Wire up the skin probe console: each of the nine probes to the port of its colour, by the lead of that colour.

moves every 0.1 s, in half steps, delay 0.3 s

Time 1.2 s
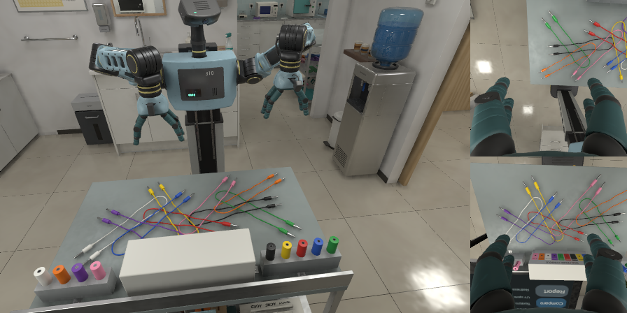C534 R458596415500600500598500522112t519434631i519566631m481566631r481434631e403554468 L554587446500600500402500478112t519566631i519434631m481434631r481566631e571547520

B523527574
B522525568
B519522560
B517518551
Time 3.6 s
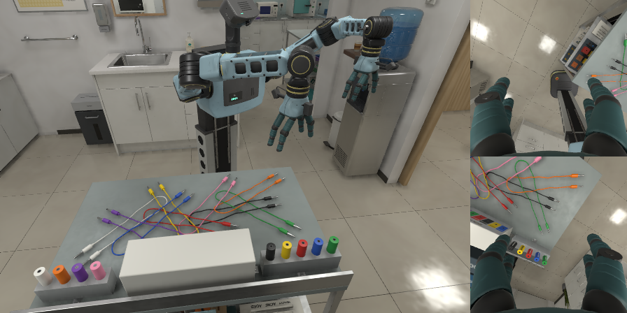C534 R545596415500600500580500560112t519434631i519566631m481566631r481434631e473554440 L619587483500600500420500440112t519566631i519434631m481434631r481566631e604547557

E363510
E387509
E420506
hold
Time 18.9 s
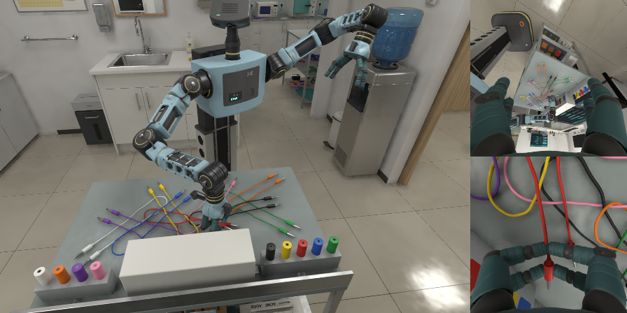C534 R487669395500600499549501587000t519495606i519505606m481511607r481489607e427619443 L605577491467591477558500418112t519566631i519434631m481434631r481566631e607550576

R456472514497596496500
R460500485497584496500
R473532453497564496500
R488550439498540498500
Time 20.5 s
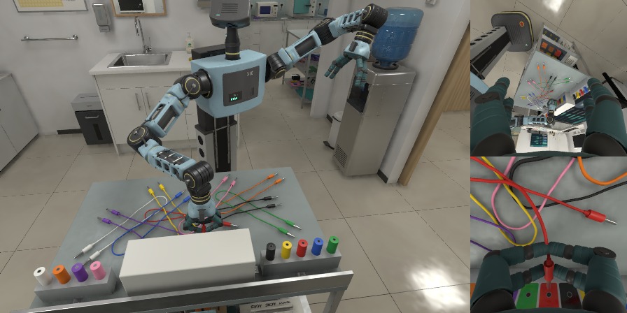C534 R477668388501600491599500513000t519495606i519505606m481511607r481489607e422618446 L605577491467591477558500418112t519566631i519434631m481434631r481566631e607550576

R502498484
R502498484
R502498486
hold
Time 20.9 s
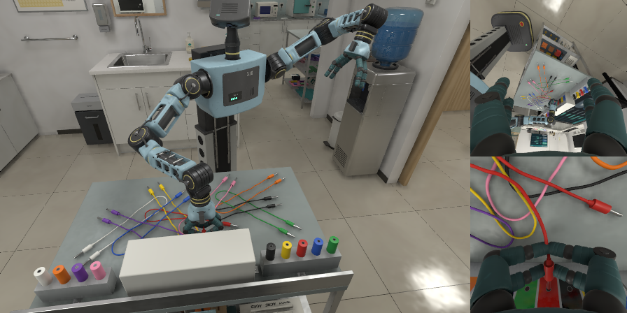C534 R478668384502599489599500514000t519495606i519505606m481511607r481489607e423618445 L605577491467591477558500418112t519566631i519434631m481434631r481566631e607550576

hold
R500498500
hold
hold
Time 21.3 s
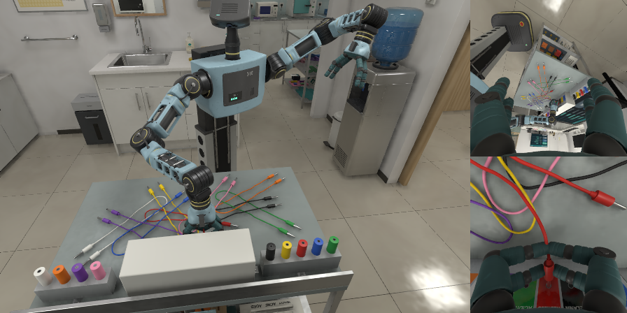C534 R478668382502599489599500514000t519495606i519505606m481511607r481489607e425618444 L605577491467591477558500418112t519566631i519434631m481434631r481566631e607550576

hold
R501498496
R502498488
R503498481
R503496477
R502496473
R502498473
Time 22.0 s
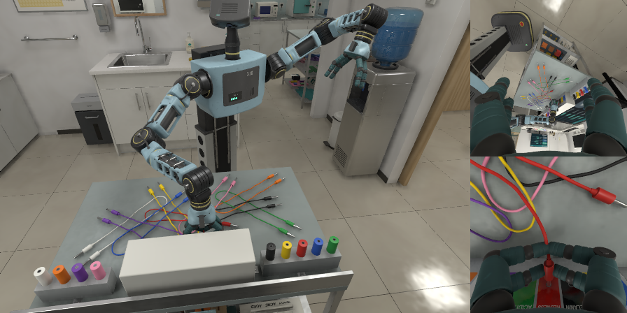C534 R478668381502599489599500514000t519495606i519505606m481511607r481489607e426619444 L605577491467591476558500418112t519566631i519434631m481434631r481566631e607550576

R502498473
R502498471
hold
R502498484
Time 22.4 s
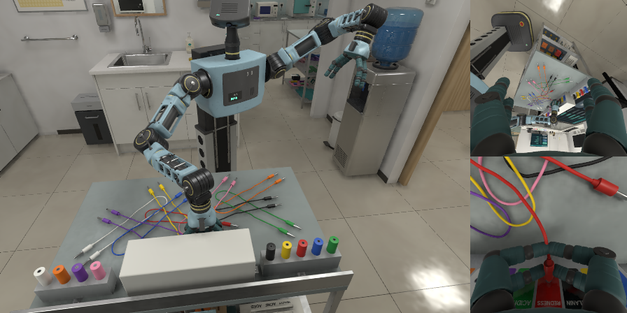C534 R478668378502599489599500514000t519495606i519505606m481511607r481489607e429619443 L605577492467591476558500418112t519566631i519434631m481434631r481566631e607550575

hold
hold
hold
hold
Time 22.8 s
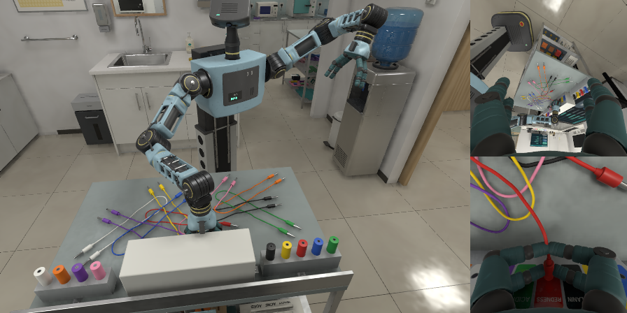C534 R479668376502599489599500514000t519495606i519505606m481511607r481489607e431619442 L605577492467591476558500418112t519566631i519434631m481434631r481566631e607550575

R501498494t500512489i500482481m500479479r500521479
R500498498t500503496i500492492m500488490r500512490
Rt500491502i500507501m500501499r500499499
Rt500487503i500513503m500507502r500493502
Rt500487503i500515504m500507502r500493502
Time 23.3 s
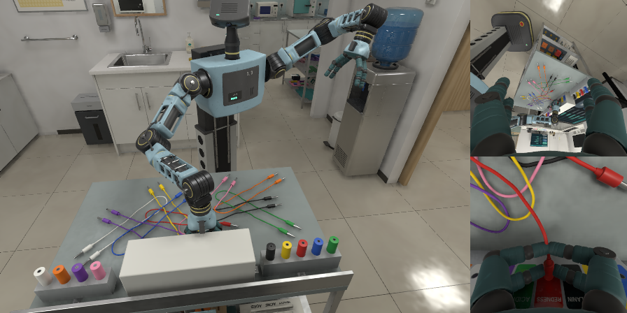C534 R479668376502599488599500514000t519495606i519505606m481511607r481489608e430619442 L605577492467591476558500418112t519566631i519434631m481434631r481566631e607550575

R500494502m500507502r500494502
R497476510500506500500t500498501i500504501m500503501r500497501
R493458519500514498500t500501500m500501500r500499500
R475454536501538496500m500499500r500501500
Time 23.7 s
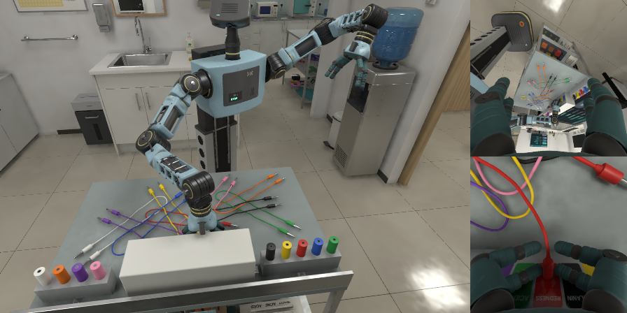C534 R479668375502599489599500514018t519482609i519517609m481517609r481483609e431619442 L605577491467591477558500418112t519566631i519434631m481434631r481566631e607550575

R453462555505560493500i500499500
R429478572505578493500
R412490583507584493500
R410498579505578493500
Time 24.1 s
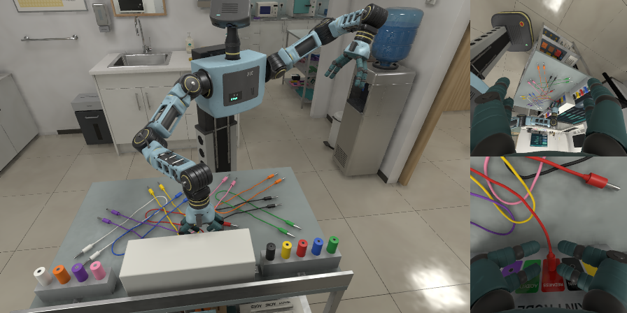C534 R476662380502599489600498496021t519482609i519519609m481518609r481481609e425617444 L605577491467591477558500418112t519566631i519434631m481434631r481566631e607550576

R417500572505568493500e415446556
R424502563505560495500e438484561
R421502559505558495500
R400504562505566495500
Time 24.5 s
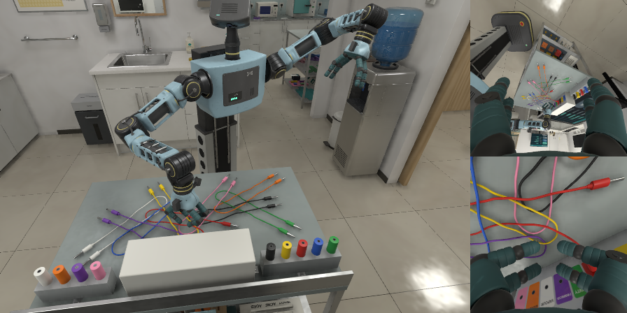C534 R461661393502599490588494453020t519482609i519518609m481518609r481482609e407608453 L605577491467591477558500418112t519566631i519434631m481434631r481566631e607550576

R376504568506578497500
R354502570508586497500
R346500568508588499500e479540614
R343498560508586499500e479516600
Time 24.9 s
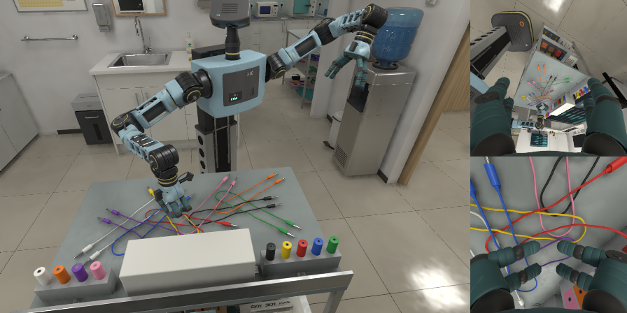C534 R449661401503600492569492428020t519482609i519518609m481518609r481482609e402613463 L605577491467591477558500418112t519566631i519434631m481434631r481566631e607550576

R342494552508586501500e483506583
R340492540506586501500e490504562
R341490530506586501500
R351498518506584501500
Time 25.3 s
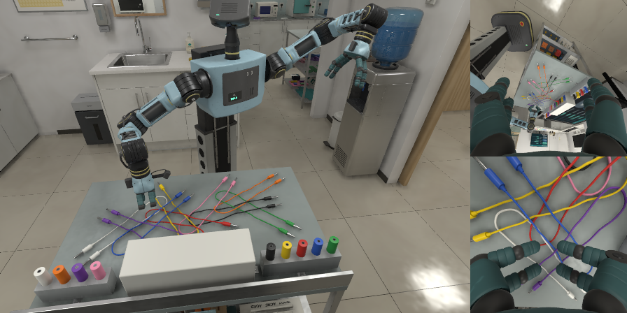C534 R424661412502600495526494404020t519482609i519518609m481518609r481482609e398622483 L605577492467591477558500418112t519566631i519434631m481434631r481566631e607550576

R370508512506578501500
R412526506504558501500
R452538505503536504500
R482532502
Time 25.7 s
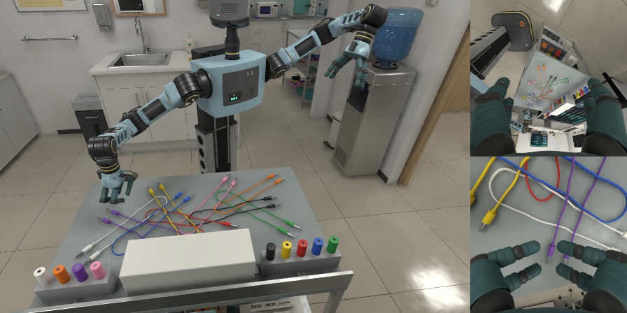C534 R396660416501600498472499404020t519482609i519518609m481518609r481482609e397623492 L605577491467591476558500418112t519566631i519434631m481434631r481566631e607550575

R494518503500508502500
hold
hold
hold
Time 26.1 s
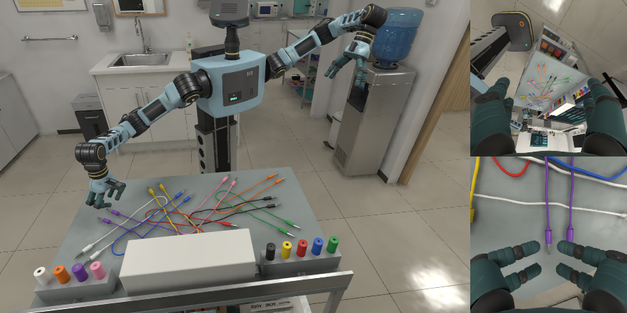C534 R390665416500600499457499410020t519482609i519518609m481518609r481482609e398625492 L605577491467591477558500418112t519566631i519434631m481434631r481566631e607550575

hold
R508514499500498500500
R518530496500496500500
R527550490500494500500
R531560490500494500500
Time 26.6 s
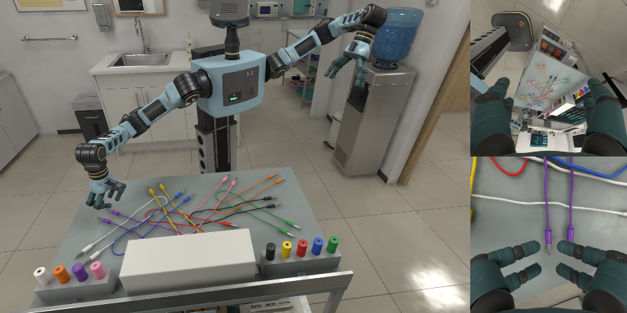C534 R390666416500600499456500410020t519482609i519518609m481518609r481482609e398625492 L605577491467591477558500418112t519566631i519434631m481434631r481566631e607550575

R525558491
R516548496500498500500
R506536499
R502526502
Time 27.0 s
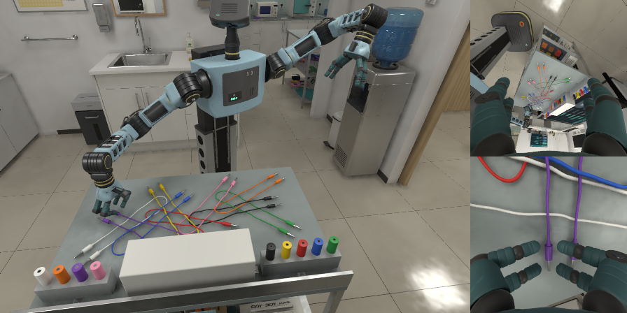C534 R394674415500600500459500409020t519482609i519518609m481518609r481482609e399626491 L605577491467591477558500418112t519566631i519434631m481434631r481566631e607550575

hold
hold
hold
hold
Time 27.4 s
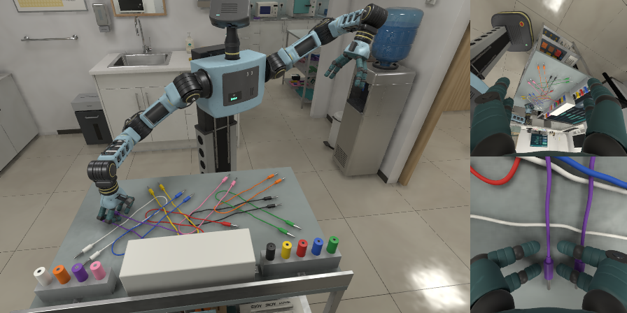C534 R395680414500600500459500409020t519482609i519518609m481518609r481482609e400628490 L605577491467591477558500418112t519566631i519434631m481434631r481566631e607550575

R500504502t500505500i500495500m500495500r500505500
hold
Rt500505500
Rt500505500i500495500m500496500r500505500
Rt500505500i500496500m500501500r500499500
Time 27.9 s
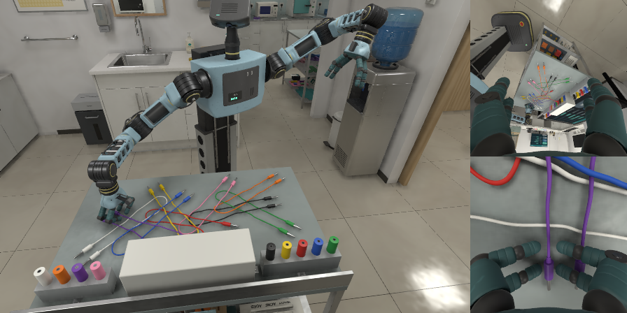C534 R395680414500600500459500409013t519486609i519515609m481515609r481485609e400628490 L605577492467591476558500418112t519566631i519434631m481434631r481566631e607550575

Rt500505500i500496500
Rt500505500i500495500
Rt500504501m500501501
Rt500504501i500496501
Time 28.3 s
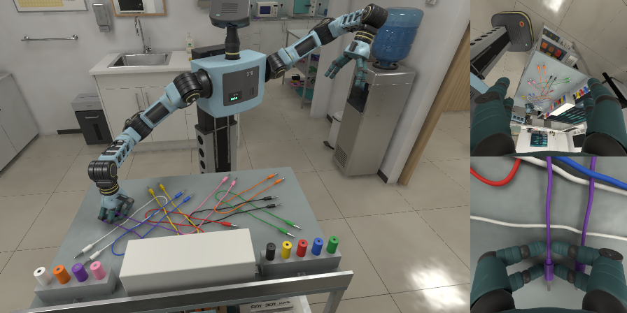C534 R396680414500600500460500409004t519491609i519511609m481514608r481487609e400628490 L605577492467591476558500418112t519566631i519434631m481434631r481566631e607550575

Rt500503498i500495497m500495498r500505498
Rt500510491i500485487m500484488r500516489
Rt500515483i500477475m500477477r500523478
Rt500516482i500476472m500477475r500523475
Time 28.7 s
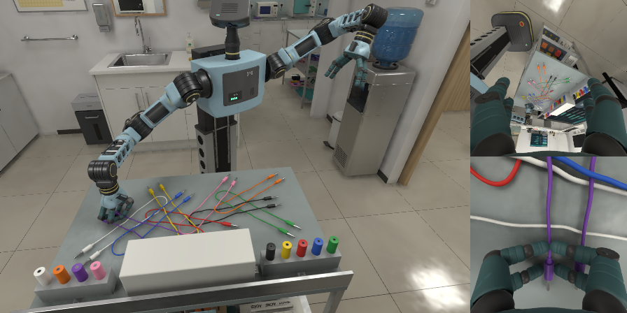C534 R396680414500600500460500409000t519494610i519509610m481515609r481486608e400628490 L605577492467591476558500418112t519566631i519434631m481434631r481566631e607550575

Rt500515486i500478476m500478477r500522477
R498496502r500522478
R500482502500498500500
R504464499500496500500
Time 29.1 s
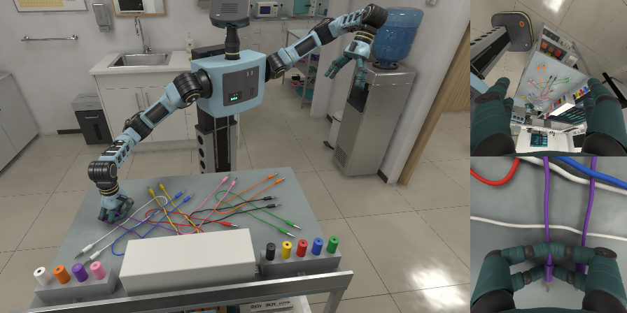C534 R396681414500600500459500409000t519496607i519506607m481511607r481489606e400628490 L605577491467591477558500418112t519566631i519434631m481434631r481566631e607550575

R524440483498484500500
R549426463498472500500e488472459
R583428440498458500500
R609440428498448500500
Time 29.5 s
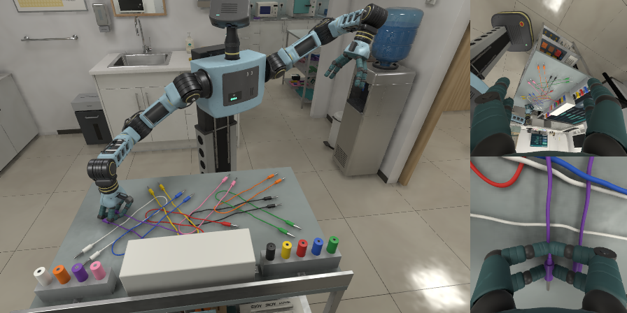C534 R396677414500600500461500408000t519496607i519506607m481511607r481490607e400628490 L605577491467591477558500418112t519566631i519434631m481434631r481566631e607550575

R627452424498438500500
R638462429496430499500
R639468440496420499500
R635474455496412499500e513440419
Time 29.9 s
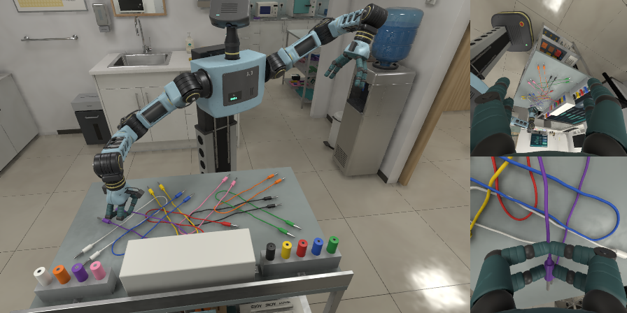C534 R410666403499600499484499401000t519496607i519506607m481511607r481490607e399623481 L605577491467591477558500418112t519566631i519434631m481434631r481566631e607550575

R621480469496406501500
R607486483496406501500
R590490494496406501500
R579494501498406500500
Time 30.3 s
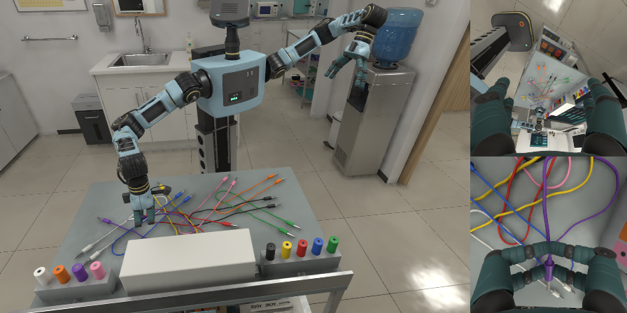C534 R433661393499600497531498405000t519496607i519506607m481511607r481490606e401615466 L605577491467591477558500418112t519566631i519434631m481434631r481566631e607550575

R567498505498404500500
R557502506498404500500e510450470
R547508506498404502500e511464476
R539512503498406502500e516496482
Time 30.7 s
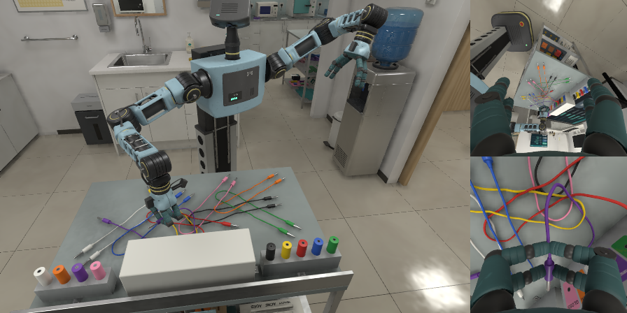C534 R450660392499600496581498441000t519496607i519506607m481511607r481490606e404603455 L605577491467591477558500418112t519566631i519434631m481434631r481566631e607550576

R527520494498414502500
R520528485498428502500
R513532478498452502500
R509530475498474500500
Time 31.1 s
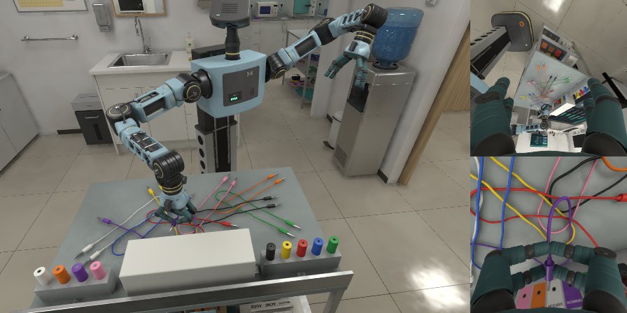C534 R457662392500600495599499486000t519496607i519506607m481511607r481490606e405599452 L605577491467591477558500418112t519566631i519434631m481434631r481566631e607550576

R505520481
hold
hold
hold
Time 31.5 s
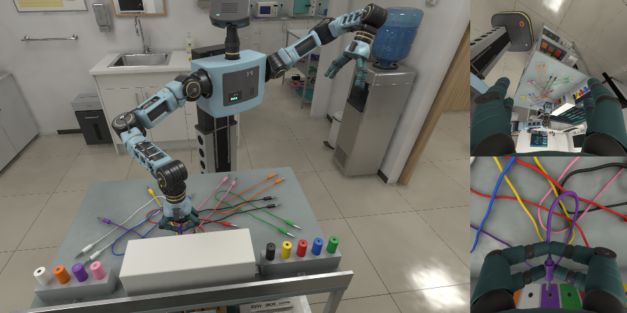C534 R459667388501600495599500513000t519496607i519506607m481511607r481490606e410608450 L605577491467591477558500418112t519566631i519434631m481434631r481566631e607550576

hold
hold
R499498494502498500500
R502498486502496502500
R503498479502494502500
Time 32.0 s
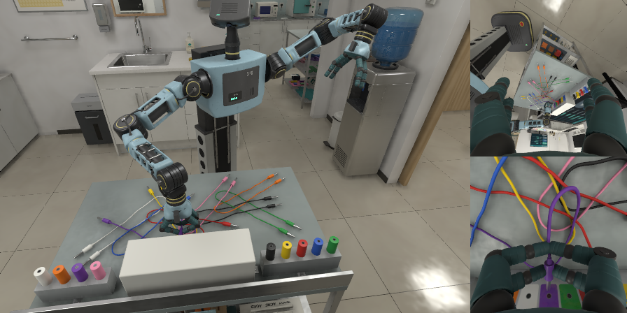C534 R459668387501600494599500514000t519496607i519506607m481511607r481490606e410608450 L605577491467591477558500418112t519566631i519434631m481434631r481566631e607550576

R503498479
R502498482500498500500
R502498486
R502498486
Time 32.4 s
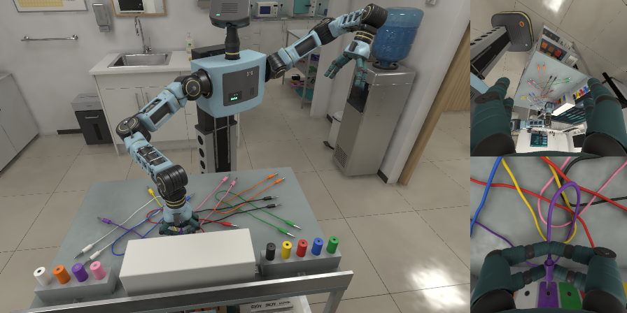C534 R459668384500600496599500516000t519496607i519506607m481511607r481490606e414611448 L605577491467591477558500418112t519566631i519434631m481434631r481566631e607550576

R502498486
hold
hold
hold
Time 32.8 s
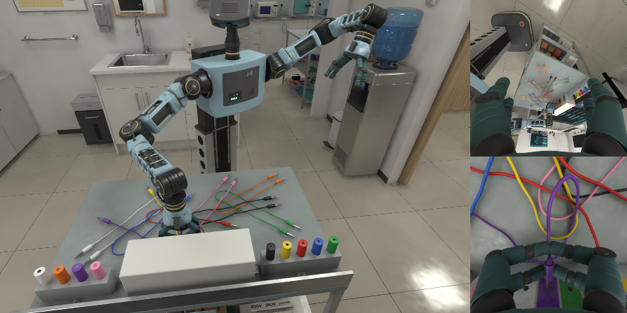C534 R460668381500600496599500516000t519496607i519506607m481511607r481490607e417613447 L605577491467591477558500418112t519566631i519434631m481434631r481566631e607550576

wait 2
R501498494
R502498488
R503498481
R503498477
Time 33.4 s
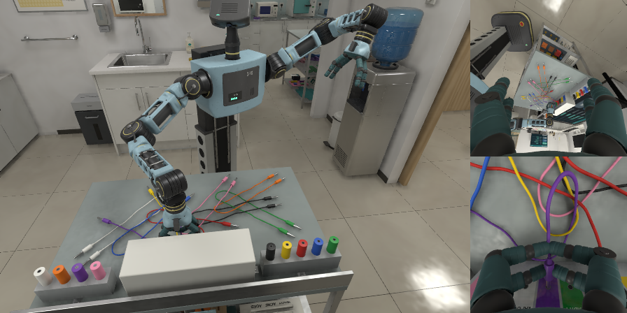C534 R460668380500600496599500516000t519496607i519506607m481511607r481490607e417613447 L605577491467591477558500418112t519566631i519434631m481434631r481566631e607550576

R505498475
R503498475
R503498475
R503500477
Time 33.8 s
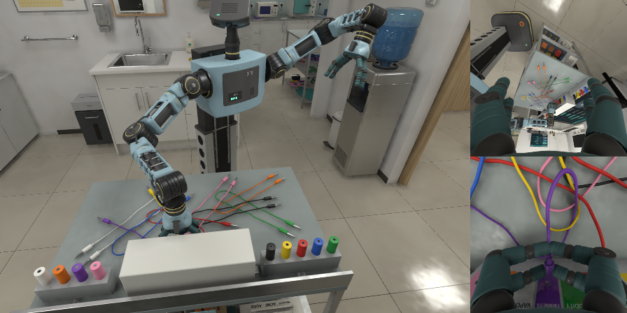C534 R460668378501600496599500516000t519496607i519506607m481511607r481490607e420614445 L605577492467591476558500418112t519566631i519434631m481434631r481566631e607550576

hold
Rm500478478
hold
hold
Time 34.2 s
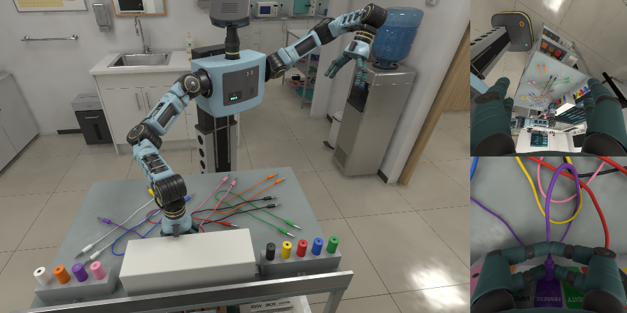C534 R461667374500600496599500516000t519496607i519506607m481511607r481490607e423615443 L605577492467591476558500418112t519566631i519434631m481434631r481566631e607550575

R501500496t500514486i500479476
R500500500t500508491i500485484m500483485r500517485
Rt500496498i500499496m500495496r500504496
Rt500487502i500511501m500506502r500494502
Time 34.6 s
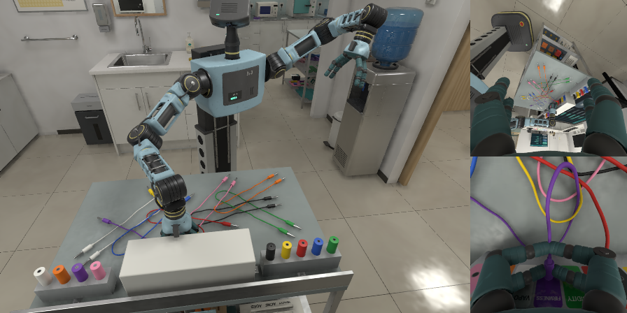C534 R461667374500600495599501516000t519496607i519506607m481511607r481489607e424615443 L605577492467591476558500418112t519566631i519434631m481434631r481566631e607550575

Rt500486503i500514502m500507502r500493502
Rt500486504i500515503m500508502r500493502
Rt500494502i500507502m500505502r500494502
Rt500499501i500502501m500502501r500498501
